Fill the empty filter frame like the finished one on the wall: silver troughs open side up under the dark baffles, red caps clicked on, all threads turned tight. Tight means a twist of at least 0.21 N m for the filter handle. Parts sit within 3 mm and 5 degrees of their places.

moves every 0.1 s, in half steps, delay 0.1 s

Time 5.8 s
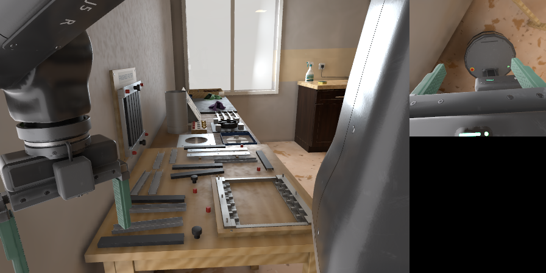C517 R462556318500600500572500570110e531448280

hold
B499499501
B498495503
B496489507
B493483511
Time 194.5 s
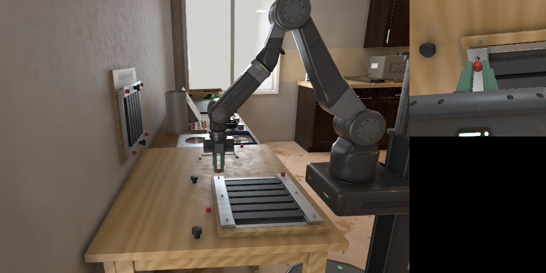C517 R511603475500600500600500505014e564469460

R503524500
R500526500
R500522500
R503520500
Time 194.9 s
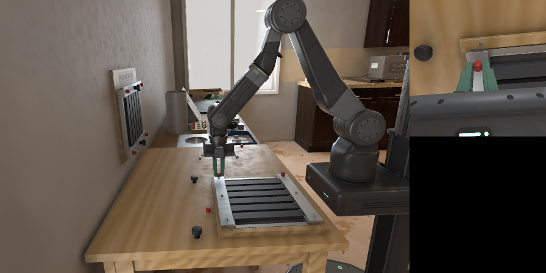C517 R511607475500600500600500505014e561472460

R503518500
hold
R504512501
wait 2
R504502501
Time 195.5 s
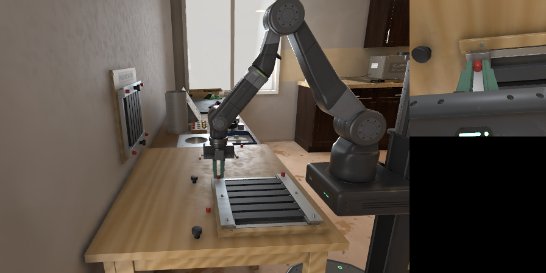C517 R511609475499600500600501505014e560473460

R504494501
hold
hold
hold
R503496500500500500512
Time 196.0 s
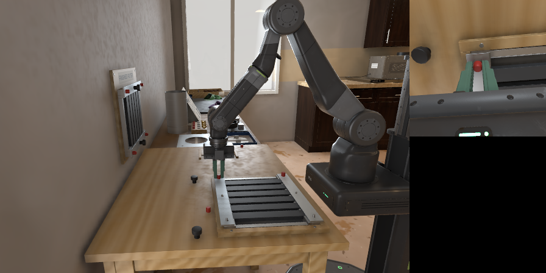C517 R511609475500600500600500505014e560473460

hold
R503498500
hold
hold
hold
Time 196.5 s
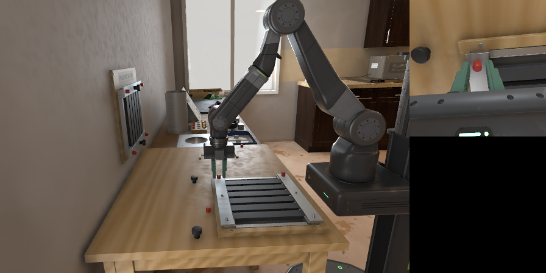C517 R511609475500600500600500505026e560472460

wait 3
R503488500
R501476498
R501470496500496500500
R500472490500488500500
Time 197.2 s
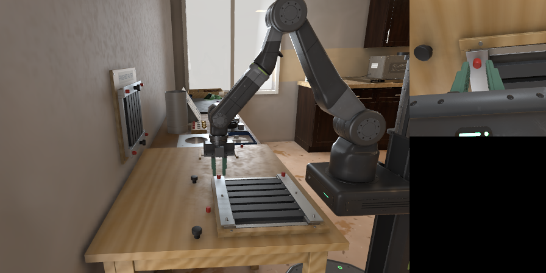C517 R511605475500600500600500505026e562471460

R496486476500476500500
R492498460500462500500
R489506444500446500500
R487508434500434500500
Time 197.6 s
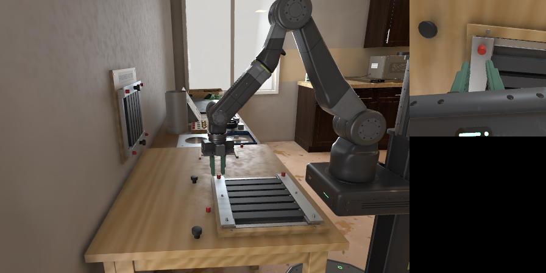C517 R510603468500600500596500528026e564470457

R486510429500430500500
R486510426500428500500
R486510426499426502500
R485510428499426502500
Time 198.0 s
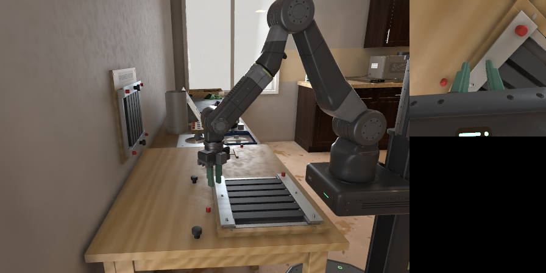C517 R506606452500600500567500574026e562472448

R485510428500426500500
R485508428500428500500
R487506437500438500500
R490506453500450500500
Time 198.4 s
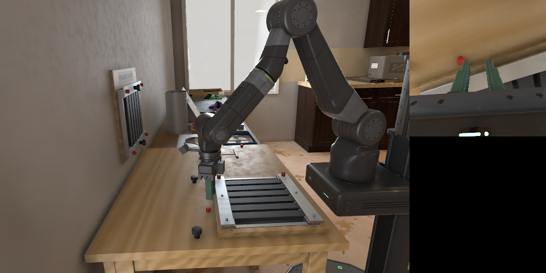C517 R503608436500600500518500598026e560476439

R493504468498466499500
R497502479497480500500
R499500492499492502500
hold
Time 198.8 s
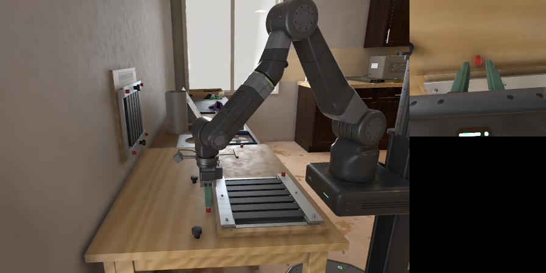C517 R501609429500600500495500600026e559478435

R502498501500500500500
hold
R502500501
R503512503
R505524504
R503528503
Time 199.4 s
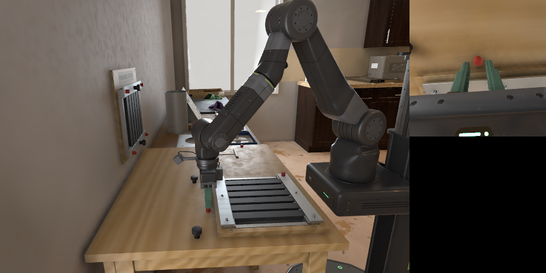C517 R501611430500600500495500600026e558479434

R502526501
R502514501
R502502501
hold
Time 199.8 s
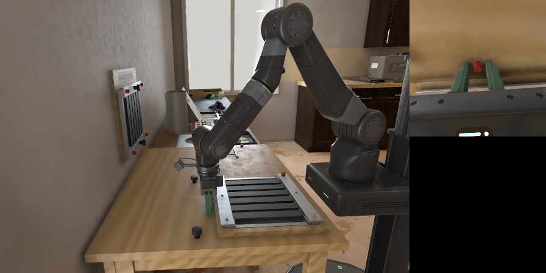C517 R501615430500600500495500600026e555482433

R502498501500500500474
hold
hold
hold
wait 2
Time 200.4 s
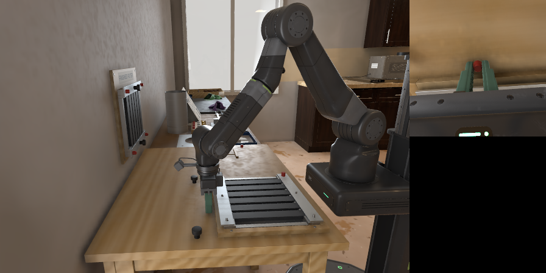C517 R501615430500600500495500600014e555482433

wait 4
R502500501
hold
hold
R502490501
R502476501
R503456500
R507444495
R514448483
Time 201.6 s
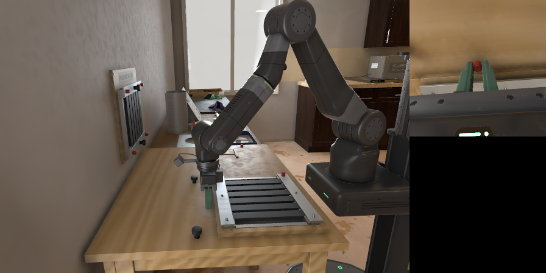C517 R501610430500600500495500600014e558479435

R524462465
R536480444
R542494431
R542502431
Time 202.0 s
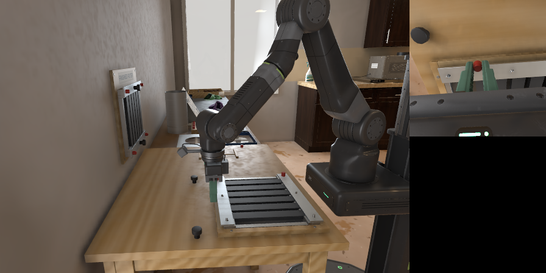C517 R506602422500600500495500600014e566473432

R539504441
R528502461
R516500477
R508498491
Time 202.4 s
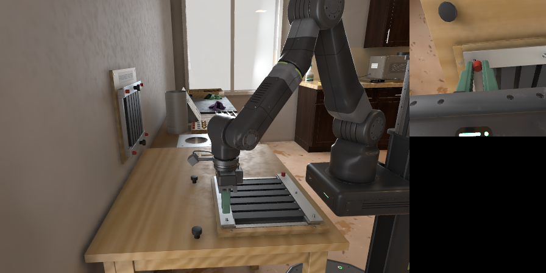C517 R514603409500600501495499600014e570473425

R504498498
hold
hold
R500510503
R500522503
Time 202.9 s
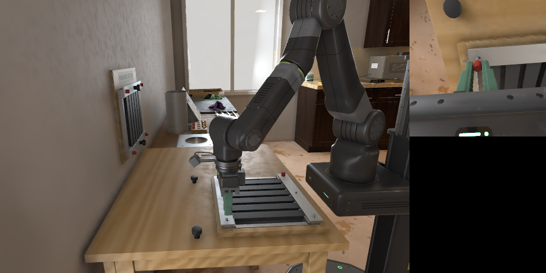C517 R515603408500600500495500600014e571472425

R500526503
R502522501
R502520501
R502516501
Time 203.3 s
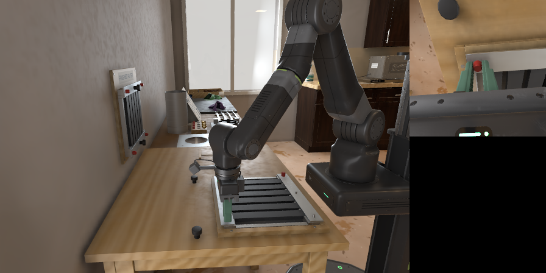C517 R515609408500600500495500600014e568475423

R503512503
hold
hold
R503504503
R503496503
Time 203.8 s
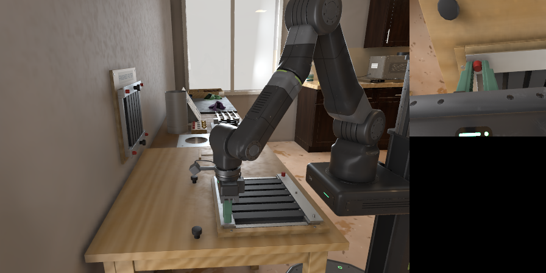C517 R514609408500600500495500600014e567476423

R503494503
hold
hold
R503496503500500500512
R503498503
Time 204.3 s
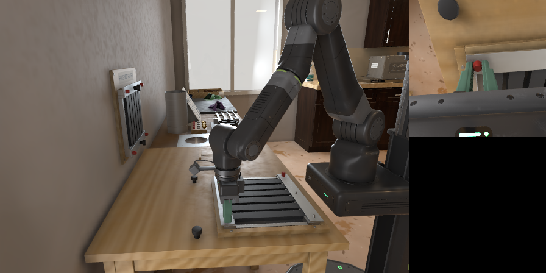C517 R514609408500600500495500600014e568476423

hold
R502498501
hold
hold
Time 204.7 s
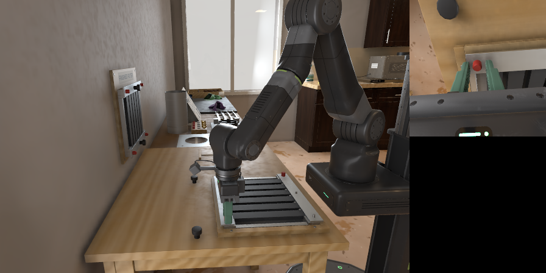C517 R515609408500600500495500600026e568476423

hold
hold
R502486501
R503476503
R504470511
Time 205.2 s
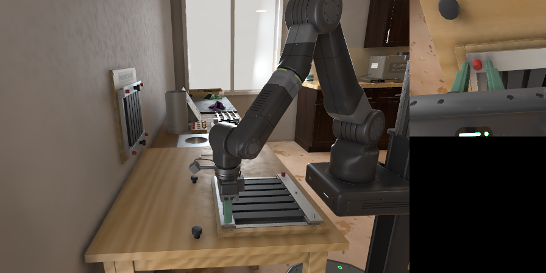C517 R515607408500600500495500600026e568475423

R505472522
R510482545
R515496570
R519502596
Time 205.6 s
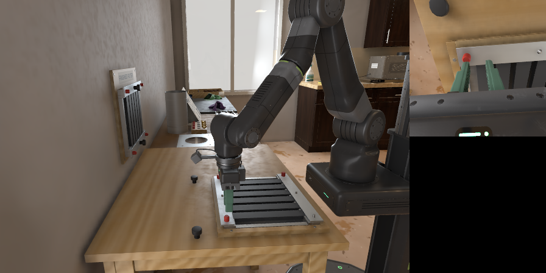C517 R516603415500600500495500600026e571471428

R522504614
R524502624
R524502624
R524504624
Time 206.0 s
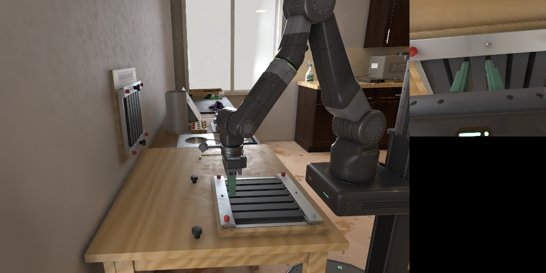C517 R520604440500600499495501600026e571468439

R524504624
R524504624
R524504624
R523502626
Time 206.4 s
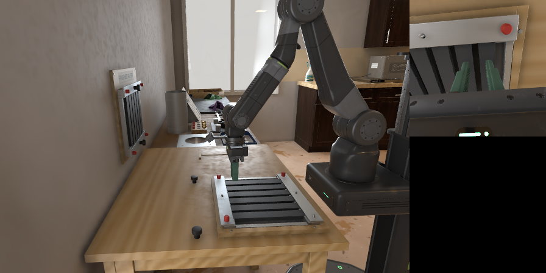C517 R525605467500600499495501600026e570466454

R525502627
R524504624
R523504623
R523504626
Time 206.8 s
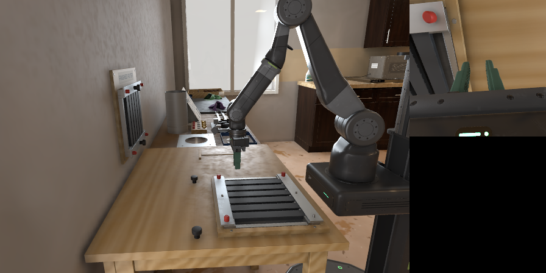C517 R530606495500600499495501600026e569466470

R523504626
R524504624
R523504626
R523504626
